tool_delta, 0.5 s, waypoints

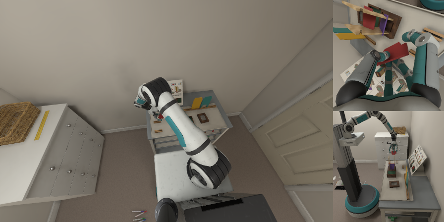R -45 837 561, 62 78 11, -72 51 47, 6, tips 0 -7 146, 57 -18 147, 8 11 147, -7 11 147, -57 -18 147. Base. Camera 1050, 0 82 58, 100 0 0

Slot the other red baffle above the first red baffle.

R484433512528470437494t500509495i500500500m498493497r503493497l500500500 B500500500
